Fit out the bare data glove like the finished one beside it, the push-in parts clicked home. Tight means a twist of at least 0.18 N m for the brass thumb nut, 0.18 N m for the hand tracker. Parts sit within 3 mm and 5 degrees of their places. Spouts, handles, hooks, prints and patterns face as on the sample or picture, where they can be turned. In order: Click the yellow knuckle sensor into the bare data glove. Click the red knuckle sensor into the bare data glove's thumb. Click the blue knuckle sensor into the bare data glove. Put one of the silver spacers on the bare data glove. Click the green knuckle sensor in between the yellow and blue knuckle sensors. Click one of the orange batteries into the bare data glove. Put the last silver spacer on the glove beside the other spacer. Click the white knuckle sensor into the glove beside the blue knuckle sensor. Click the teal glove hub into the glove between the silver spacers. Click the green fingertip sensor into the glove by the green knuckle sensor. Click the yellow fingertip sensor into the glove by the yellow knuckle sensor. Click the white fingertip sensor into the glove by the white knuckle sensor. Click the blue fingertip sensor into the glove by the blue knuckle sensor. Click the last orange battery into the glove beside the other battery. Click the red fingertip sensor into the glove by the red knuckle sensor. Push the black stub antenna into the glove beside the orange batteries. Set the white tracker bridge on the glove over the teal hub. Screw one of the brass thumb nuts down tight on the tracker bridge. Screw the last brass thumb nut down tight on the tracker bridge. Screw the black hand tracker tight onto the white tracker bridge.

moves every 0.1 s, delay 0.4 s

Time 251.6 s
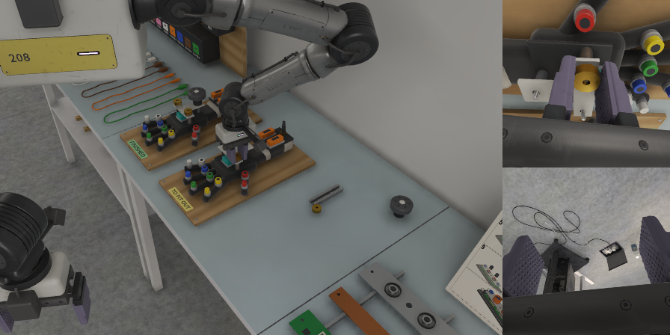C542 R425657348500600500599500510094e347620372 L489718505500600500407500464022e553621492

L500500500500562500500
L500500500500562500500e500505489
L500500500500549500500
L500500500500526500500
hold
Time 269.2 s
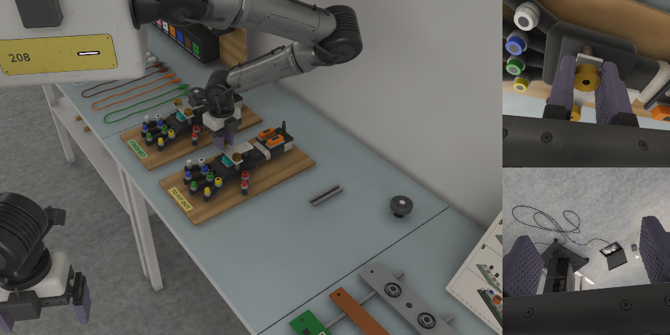C542 R425657348500600500599500510094e347620372 L480717518500600500575500566022e547627503

L500502501500562500500
L500502501500563499500
L500502501500563499500e499508488
L500502501500563500500
L500502501500563500500
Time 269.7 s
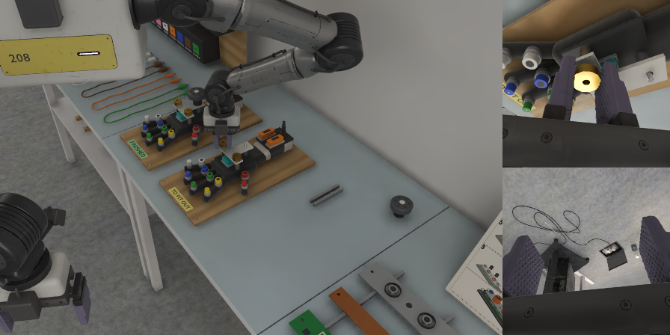C542 R425657348500600500599500510094e347620372 L480717518499600500599500487022e548629498

L500502500500563499500e499509487
L500502500500563499500
L500502500500562500500
L500502500500562500500e498510485
L500502500500563500500
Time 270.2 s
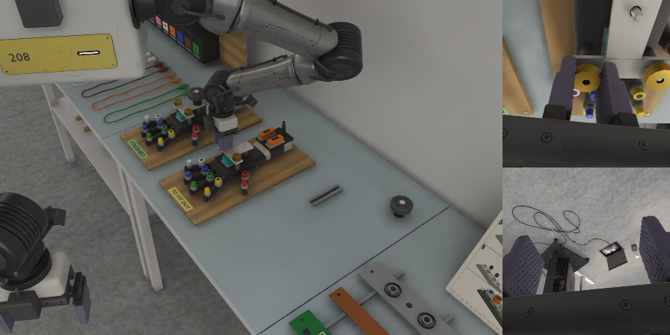C542 R425657348500600500599500510094e347620372 L480717518500600500523500403022e547633492

L500502500500563500500
L500502500500563500500
L500502500500562500500e496507490
L500502500500560500500e498502497
L500502500500560500500e499500500
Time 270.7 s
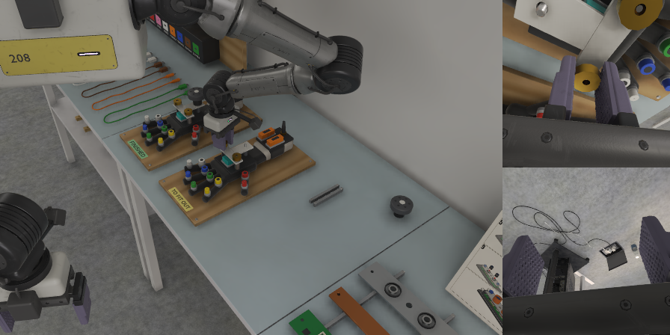C542 R425657348500600500599500510094e347620372 L480717518500600500424500435022e546637485

L500502500500560500500e499502499
L500502500500560500500e499502499
L500502500500560500500e500501500
L500502500500560500500e500500501
L500502500500559500500e500501499
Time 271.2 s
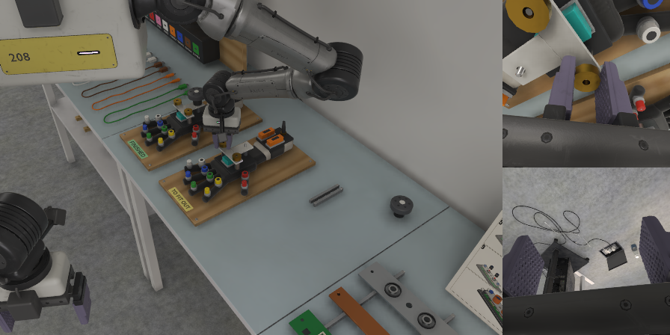C542 R425657348500600500599500510094e347620372 L480717518500600500403500524022e546638482

L500502500500545500500
L500502500500523500500
hold
hold
L500502500500501500510
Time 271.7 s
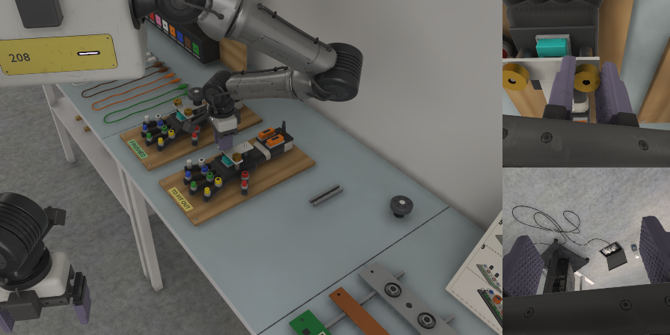C542 R425657348500600500599500510094e347620372 L480717518500600500475500597022e546639482

hold
hold
hold
L500500500500494500500
L500499500500473500500
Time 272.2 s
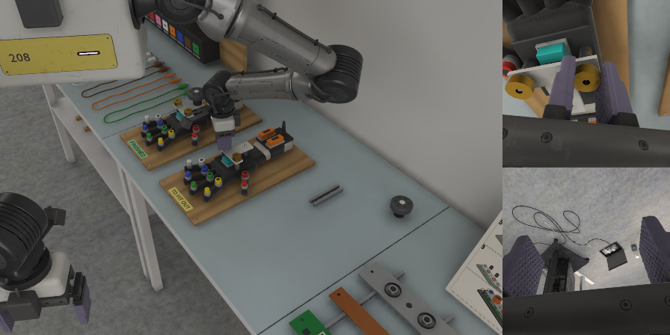C542 R425657348500600500599500510094e347620372 L480717518500600500481500598022e545639481

L500499501500452500500
L500499501500440500500
L500500500500438500500
L500500499499438500500
L500500500499438500500
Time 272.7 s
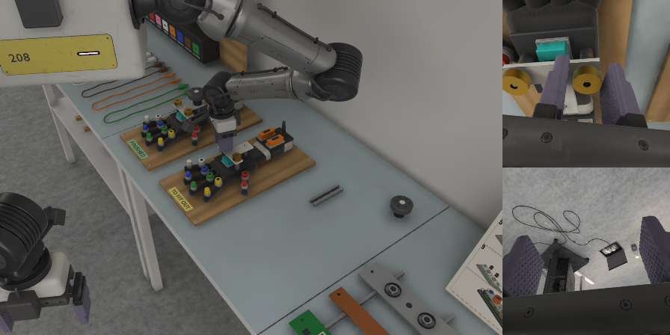C542 R425657348501600500599499510094e347620372 L480717518500600500449500586032e546637484

L500499501500438500500e501493511
L500499500500438500500
L500500499500438500500
L500500500500438500500
L500500501500438500500
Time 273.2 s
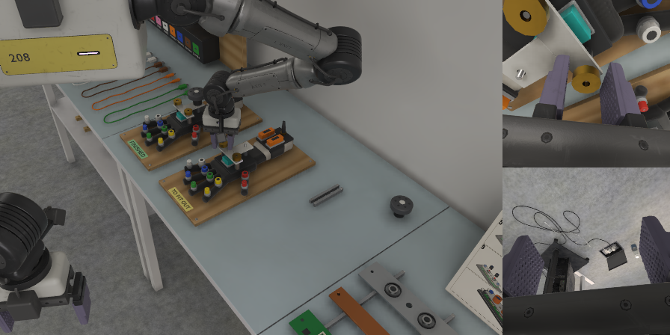C542 R425657348501600500599499510094e347620372 L480717518500600500400500494032e547633492

L500500500500438500500
L500500500499438500500e500495509
L500500500499439500500
L500500500500439500500
L500500500500438500500
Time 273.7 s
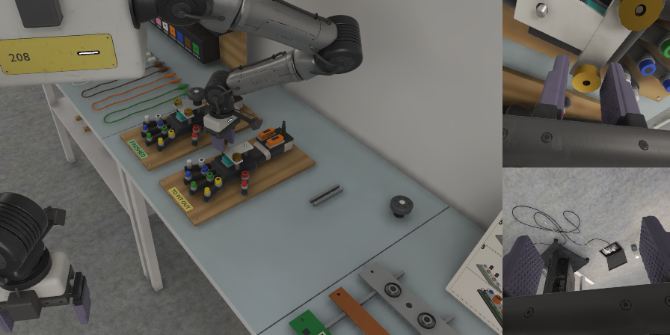C542 R425657348501600500599499510094e347620372 L480717518500600500459500409032e547629498

L500500500500438500500
L499500500500438500500
L500500500500438500500e499495509
L500500500500438500500
L500500500499438500500
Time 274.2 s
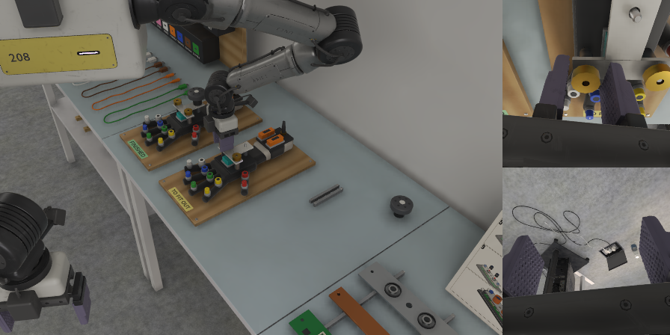C542 R425657348501600500599499510094e347620372 L480717518500600500562500421032e547627504

L500500501500438500500
L500500500500438500500e498494510
L500500499500444500500
L500500500499465500500
L500500501499486500500
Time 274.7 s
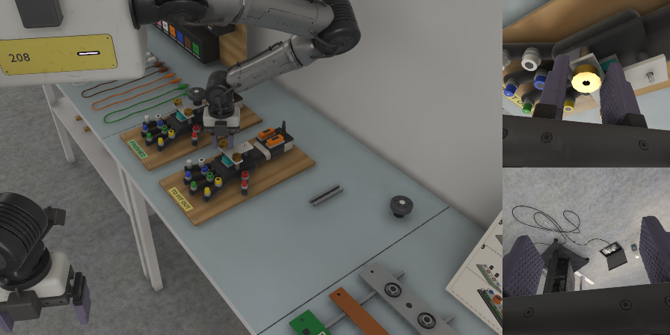C542 R425657348501600500599499510094e347620372 L480717518500600500598500519032e546624510

hold
hold
L500500500500501500467
L500500500
hold
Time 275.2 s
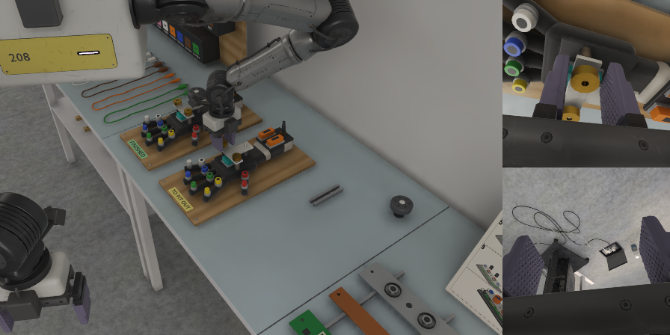C542 R425657348500600500599500510094e347620372 L480717518500600500575500566032e545622512

hold
hold
hold
L500500500500505500500
L500500500501526500500
L500500500501548500500
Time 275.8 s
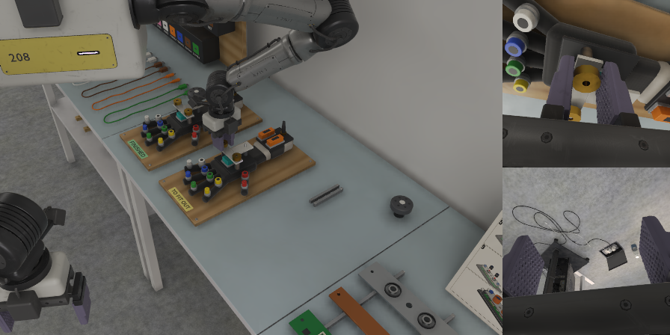C542 R425657348500600500599500510094e347620372 L480717518500600500575500566024e545622512

L500500500500560500500
L500500500500562500500e504507486
L500500500500562500500
L500500500500562500500
L500500500500562500500
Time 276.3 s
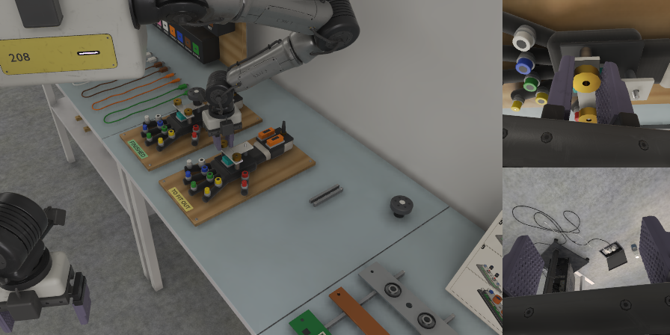C542 R425657348500600500599500510094e347620372 L480717518500600500599500516024e546624509

L500500500500562500500
L500500500500562500500
L500500500500562500500e501507487
L500500500500562500500
L500500500500562500500
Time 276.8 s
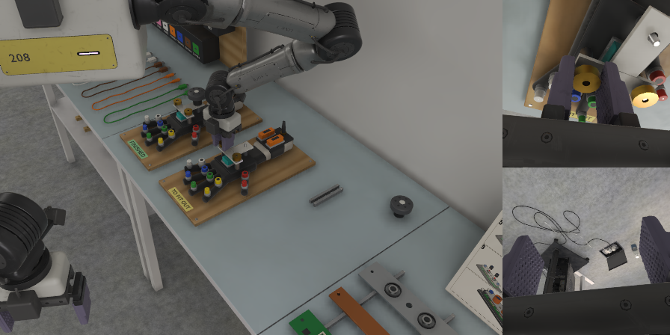C542 R425657348500600500599500510094e347620372 L480717518500600500560500420024e547627503

L500500500500562500500
L500500500500562500500
L500500500500562500500
L500500500500562500500e500508487
L500500500500562500500
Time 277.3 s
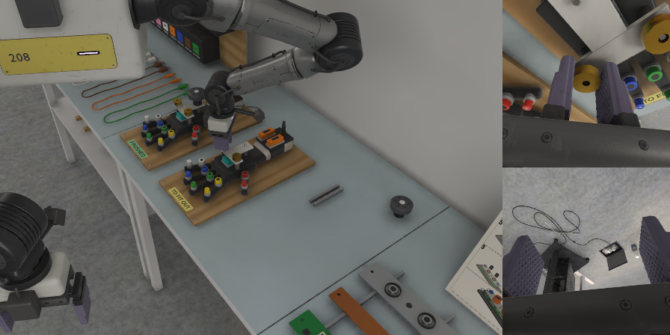C542 R425657348500600500599500510094e347620372 L480717518500600500457500410024e547630498

L500500500500562500500
L500500500500562500500
L500500500500562500500e498508485
L500500500500562500500
L500500500500562500500
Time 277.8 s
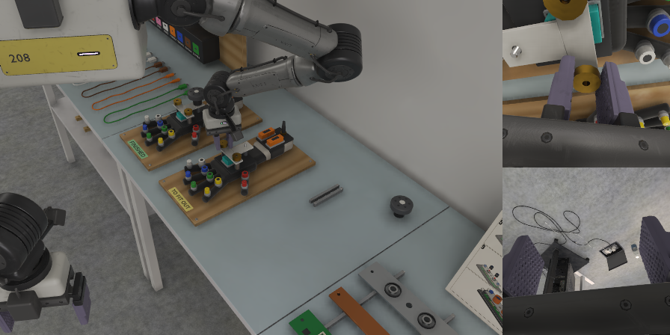C542 R425657348500600500599500510094e347620372 L480717518500600500401500486024e547633493

L500500500500562500500
L500500500500556500500
L500500500500535500500
L500500500500514500500
hold
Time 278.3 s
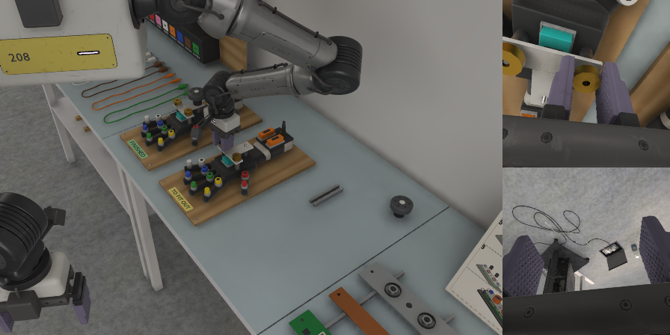C542 R425657348500600500599500510094e347620372 L480717518500600500451500587024e546637484

hold
L500500500500500500510
L500500500500500500508
hold
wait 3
L500500500500494500500
